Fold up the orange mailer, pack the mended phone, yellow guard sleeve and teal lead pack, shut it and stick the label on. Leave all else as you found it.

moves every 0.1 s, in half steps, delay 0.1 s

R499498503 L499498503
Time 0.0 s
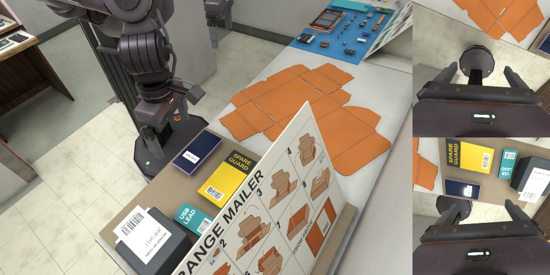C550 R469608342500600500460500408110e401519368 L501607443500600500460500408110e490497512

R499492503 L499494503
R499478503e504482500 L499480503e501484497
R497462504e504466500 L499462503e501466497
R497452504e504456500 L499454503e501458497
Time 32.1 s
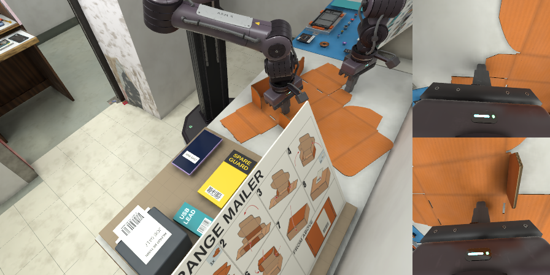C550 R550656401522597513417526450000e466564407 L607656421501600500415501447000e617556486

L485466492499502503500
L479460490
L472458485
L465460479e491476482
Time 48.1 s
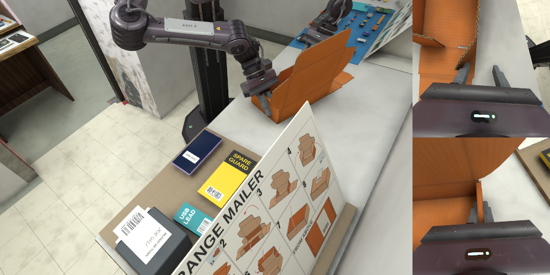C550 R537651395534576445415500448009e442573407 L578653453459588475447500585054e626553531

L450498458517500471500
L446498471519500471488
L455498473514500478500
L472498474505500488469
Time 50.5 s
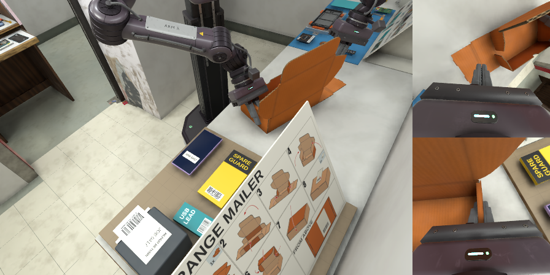C550 R527651386534576445415500447009e432567407 L593636432465592481408462491000e626549516

L569540522511452522500
L552538519506468517500
L526522512504484509500
L507506505
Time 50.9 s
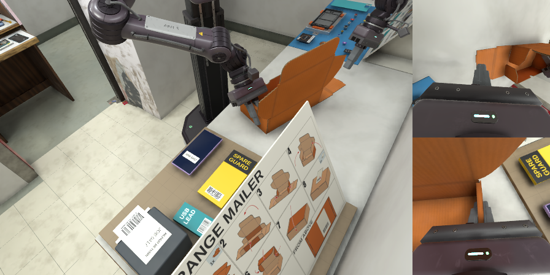C550 R527651386534576445415500447009e431567407 L608645436458587474425450456000e626553523

hold
hold
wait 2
L496496500
hold
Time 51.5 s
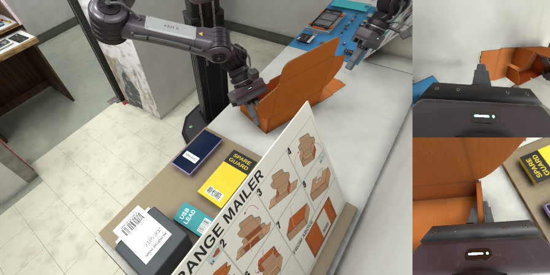C550 R527652386534576445415500447009e432567407 L609646437458587474426450454000e626553523

hold
hold
R498506501503498496500 L498498501498500501500
R496506500505498493500 L499500503
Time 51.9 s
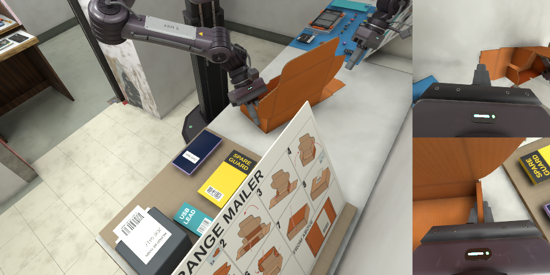C550 R527652386534576445415500447009e431567407 L609645437458587474426450454000e626553523

R496506500506500490500
R496506500506500490500 L496502502
R496506500505500493500 L493512499
R496506500505500496500 L491524495
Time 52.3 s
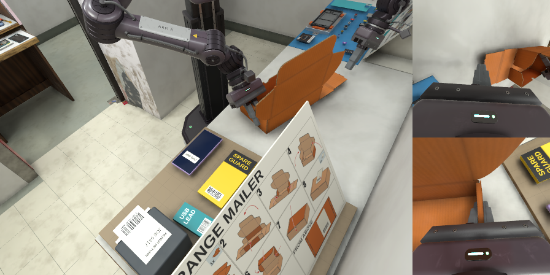C550 R527651386539576448416508447009e428567408 L609646437457586473427450455000e626554523

L488530493
L482532491
L479522488
L479510488499500498500
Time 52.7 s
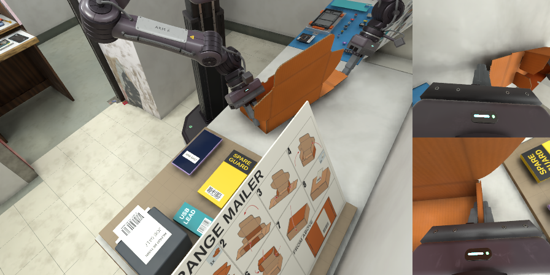C550 R526651386541576450416510447009e426566408 L606652435457586473427450454000e626556520

R499508503498500505500 L482498491496498495500
R499508503494500510500 L489484496490494494500
R500508504495502512500 L486456494484490490500
R502506504494502510500 L477434489480486487515
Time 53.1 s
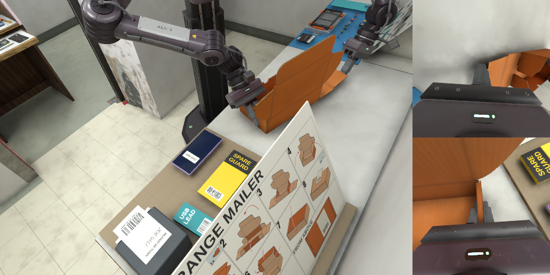C550 R527651386537576447416504446009e429567408 L603651433461586468426450455000e626556525

R499506503 L467424483479484484500
R498506501499502503500 L460426477479486479536
L449436469481486476500e502486504
L440450465483486475540
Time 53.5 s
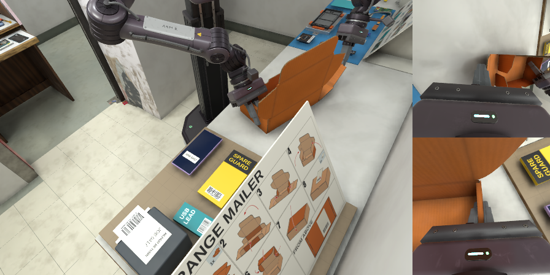C550 R527652386535576446416501446009e431567407 L597637430476584452425452454000e625553533

L434466461483488475540
L431480460483488475530
L440488465485490474500
L453494472489492477500
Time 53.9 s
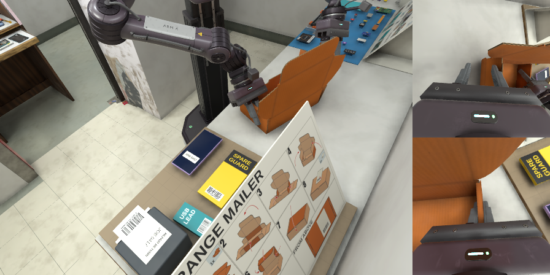C550 R527652386534576445415500447009e431568407 L583629421497580440422461452055e626553524

L459508476490494480500e491512422
L461522479492496484500
L466530481496498488500
R499506503 L472538485502498490500
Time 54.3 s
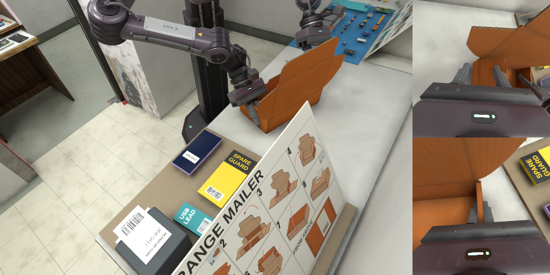C550 R527652386534576445415500447009e431568407 L573632415514574434418471450056e624558504

L481542489505500488500
L490544494507500488494
L497544499508500489500e483514461
L498544501508500489487e483518466
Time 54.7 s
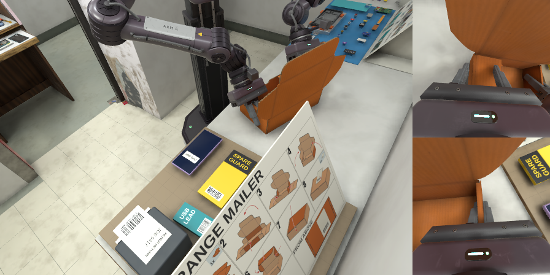C550 R527652386534576445415500447009e431568407 L570639413520574436417479449056e620562496

L501544502509500487500e484530472
L504544505510500484470e481542480
L508530507509500487500e486534489
L506516508509502491477e490526498
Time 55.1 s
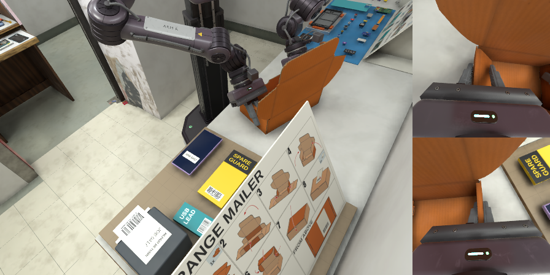C550 R526652386533576445415499448009e431568407 L571649414529576442415492447028e616569490

L511504508507500492500e495522504
L513502509505500493500e496518506
L513500509505500493500e498514505
L510500506e495518504
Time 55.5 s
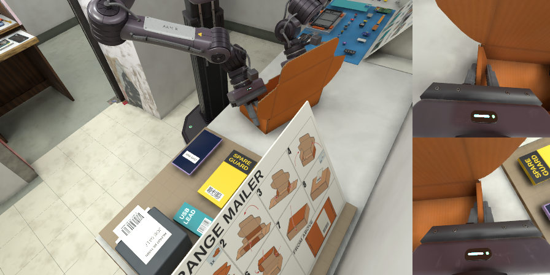C550 R526652386534576445415500447009e431568407 L572649414532576443415496447020e616572491

L504500505e496512500
L501498502502502499497
hold
L501496502500500500500
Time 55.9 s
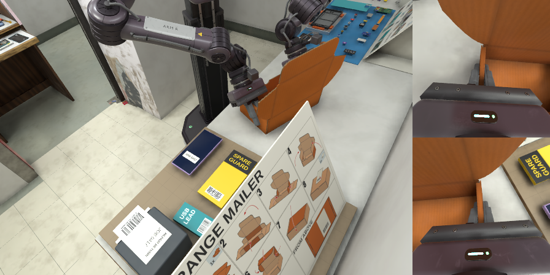C550 R526652386534577445415500447009e431568407 L573649415534576445415500448009e615574492

hold
hold
hold
hold
L498506501
